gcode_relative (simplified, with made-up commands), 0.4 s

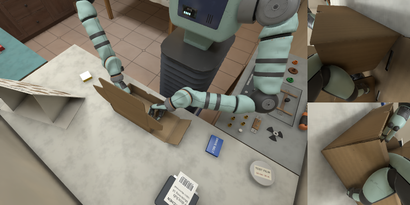R 446 -160 18, 42 -5 -91, 2 100 -5, 11, tips 13 28 104, 17 51 104, 3 52 104. L 450 39 25, 68 7 -73, -10 99 0, 0, tips 12 -29 104, 17 -41 105, 4 -39 103. Base. Camera 660 216 684, -39 -31 -87, -59 80 -2

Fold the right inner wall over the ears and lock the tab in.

T1 G91 G1 X0.0 Y0.0 Z0.0 A0.0 B0.0 C0.0 S0.1
T2 G91 G1 X0.0 Y0.0 Z0.0 A0.0 B0.0 C0.0 S4.8
T2 M100 (thumb) 1.2 4.9 0.6
T2 M100 (index) -0.1 -5.8 0.4
T2 M100 (middle) -0.1 -4.7 0.6
